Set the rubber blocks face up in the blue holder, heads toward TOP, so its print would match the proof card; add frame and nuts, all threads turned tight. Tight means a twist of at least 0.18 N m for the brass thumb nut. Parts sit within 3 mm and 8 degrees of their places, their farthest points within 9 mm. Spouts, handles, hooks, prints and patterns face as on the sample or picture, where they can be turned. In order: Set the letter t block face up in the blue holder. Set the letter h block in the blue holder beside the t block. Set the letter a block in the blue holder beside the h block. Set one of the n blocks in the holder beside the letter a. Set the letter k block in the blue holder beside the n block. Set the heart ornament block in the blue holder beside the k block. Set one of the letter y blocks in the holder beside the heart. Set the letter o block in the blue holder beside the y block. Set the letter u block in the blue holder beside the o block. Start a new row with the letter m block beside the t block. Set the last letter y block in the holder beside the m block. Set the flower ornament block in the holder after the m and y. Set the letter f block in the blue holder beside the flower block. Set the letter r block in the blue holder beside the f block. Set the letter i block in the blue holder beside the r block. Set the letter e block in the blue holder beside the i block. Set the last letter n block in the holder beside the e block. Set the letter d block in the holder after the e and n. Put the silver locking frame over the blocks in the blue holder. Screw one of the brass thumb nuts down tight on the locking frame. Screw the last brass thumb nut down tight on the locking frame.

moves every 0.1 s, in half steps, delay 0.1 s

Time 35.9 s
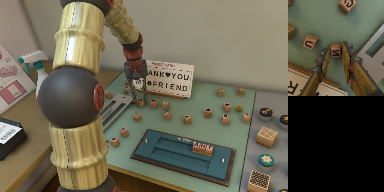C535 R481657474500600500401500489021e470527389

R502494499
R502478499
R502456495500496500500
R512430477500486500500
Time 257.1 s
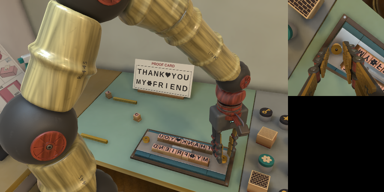C535 R549651385500600500405500468030e485512341

R497496499500372500500
R497498497500372500500
R497498499500372500500
R497496499500370500500
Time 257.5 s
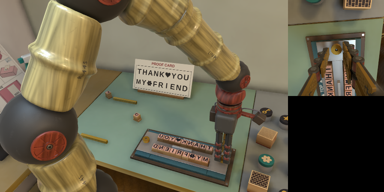C535 R549651385500600500465500406030e485512342

R497498499500378500500
R497514497500420500500
R497528497500466500500
R497524499
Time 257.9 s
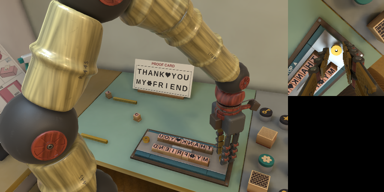C535 R549653385500600500533500405030e485512342

hold
hold
R497496497
hold
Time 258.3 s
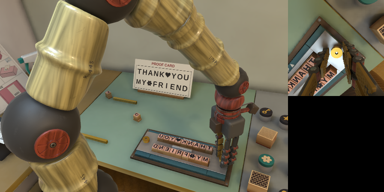C535 R549656385500600500533500406030e487513343

R499498498500500500485
R499496498500502500500
hold
R497496497502502499500
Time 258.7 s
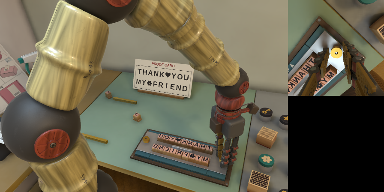C535 R549656385500600500533500405028e487513343

R497496497502506499500
R498496496500512500500
R499496498500540500500
R499496498500580500500
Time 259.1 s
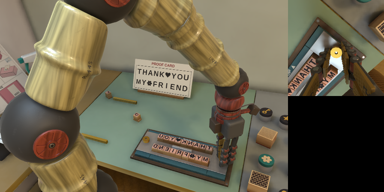C535 R549656385500600500527500404023e487513343

R499496498500614500500
R499496498500626500500
R499496498500628500500
R499496498500626500500
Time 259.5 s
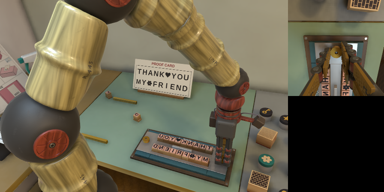C535 R549656385500600500453500412023e487513343

R499496498500626500500
R498496496500628500500
R498496496500628500500
R498496496500628500500
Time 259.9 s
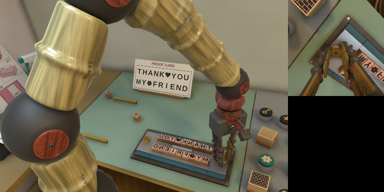C535 R549656385500600500402500480023e487513343

R498496496500628500500
R498496496500628500500
R498496496500626500500
R497498497500626500500
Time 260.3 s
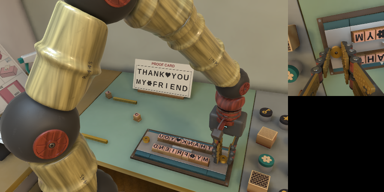C535 R549656384500600500422500562023e487513343

R497498497500628500500
R497498497500628500500
R497498497500628500500
R497498497500628500500
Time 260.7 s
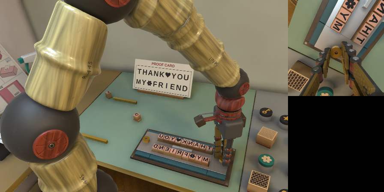C535 R549656384500600500498500600023e487513343

R497498497500628500500
R497498497500626500500
R497498497500626500500
R497498499500628500500
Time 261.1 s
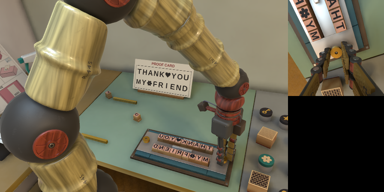C535 R549656384500600500575500566023e487513343

R497498499500628500500
R497498499500628500500
R497498499500628500500
R497498499500628500500
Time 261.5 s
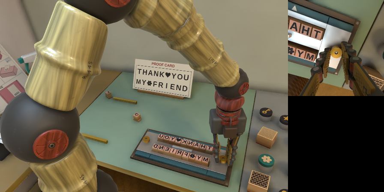C535 R549656385500600500599500484023e487513343

R497498499500600500500
R497498499500554500500
hold
hold
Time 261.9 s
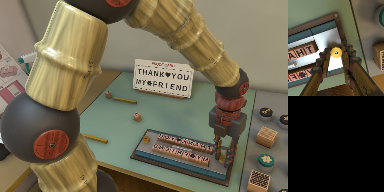C535 R549656385500600500575500433023e487513343

hold
R497498499500500500510
R497498499500500500507
hold
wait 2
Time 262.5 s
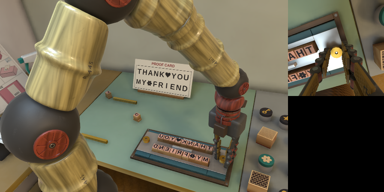C535 R549656385500600500574500433028e487514343

hold
R499486498
R499468498
R499464498500474500500
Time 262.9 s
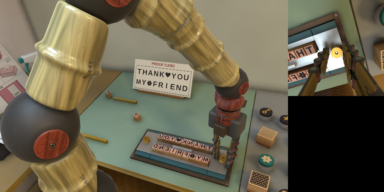C535 R549656385500600500574500433030e487513343

R497478497500426500500
R497494497500388500500
R499498498500374500500
R498496496500372500500
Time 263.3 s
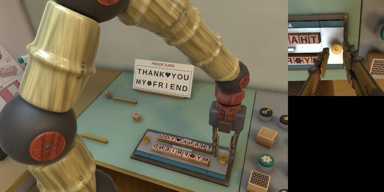C535 R549651385500600500595500470030e484512341

R498496496500370500500
R497496497500370500500
R499498498500370500500
R499498498500372500500
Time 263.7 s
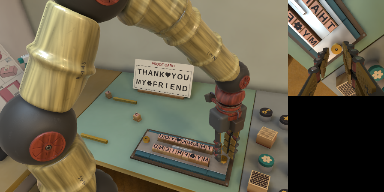C535 R549651384500600500584500555030e484512341

R499496498500372500500
R499496498500370500500
R499496498500370500500
R499498498500372500500
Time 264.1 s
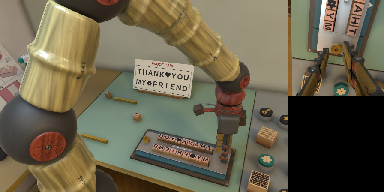C535 R549651384500600500510500599030e484512341

R499498498500372500500
R499498498500370500500
R499496498500370500500
R497496499500372500500
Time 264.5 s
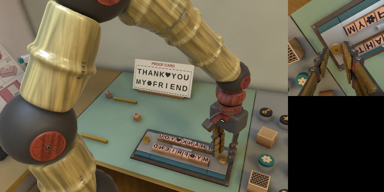C535 R549651384500600500429500570030e484512341

R497496499500372500500
R498496501500370500500
R498496501500370500500
R497498499500372500500
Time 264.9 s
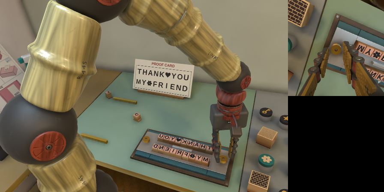C535 R549651384500600500401500489030e485512341

R497498499500372500500
R497498499500370500500
R497496499502370499500
R497496499502372499500
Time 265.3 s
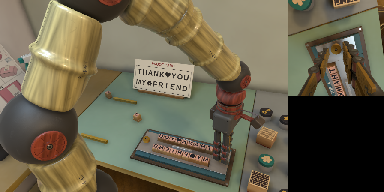C535 R549651385500600500446500416030e485512342

R497496497500372500500
R497506497500398500500
R497524499500444500500
R497530499
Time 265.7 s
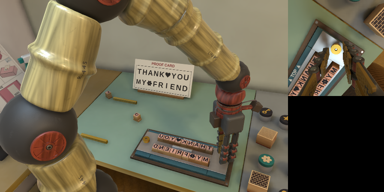C535 R549652385500600500526500403030e485512342

hold
hold
hold
hold
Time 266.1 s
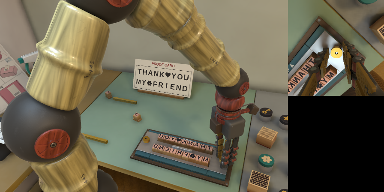C535 R549656385500600500533500406030e487514343

R499498498500500500485
hold
R499496498
R497496499502502499500
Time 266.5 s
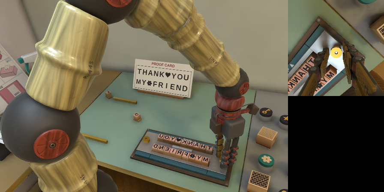C535 R549656385500600500533500406030e487514343

R497496499502510499500
R497496499500524500500
R497496499500560500500
R499496498500598500500
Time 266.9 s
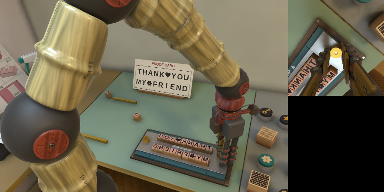C535 R549656385500600500526500403023e487513343

R499496498500622500500
R499496498500628500500
R499496498500628500500
R499496498500626500490
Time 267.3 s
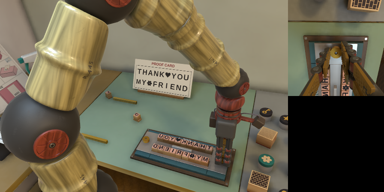C535 R549656385500600500453500412023e487514343

R499496498500626500500
R499498498500628500500
R498498496500628500500
R498498496500628500500
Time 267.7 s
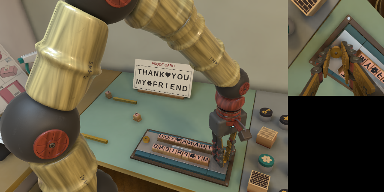C535 R549656385500600500402500479023e487514343

R498498496500628500500
R498498496500628500500
R498498496500626500500
R498498496500626500500
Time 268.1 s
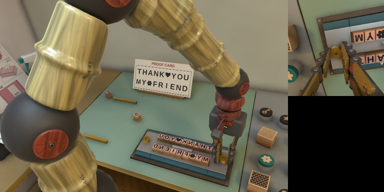C535 R549656385500600500422500562023e487513343

R498498496500628500500
R497498497500628500500
R497498497500628500500
R497498497500628500500
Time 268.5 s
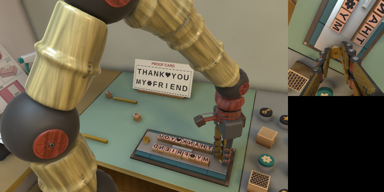C535 R549656385500600500498500600023e487513343

R497498497500628500500
R497498497500626500500
R497498497500626500500
R497498497500628500500
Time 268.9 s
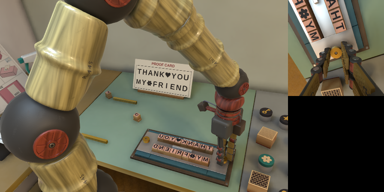C535 R549656385500600500575500566023e487513343

R497498497500628500500
R497498497500628500500
R497498497500626500500
R497498499500620500500
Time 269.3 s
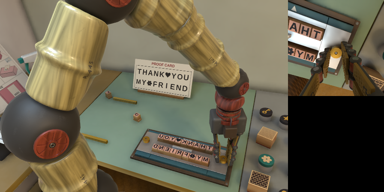C535 R549656385500600500599500484023e487514343

R495498498500580500500
R495498498500536500500
hold
hold
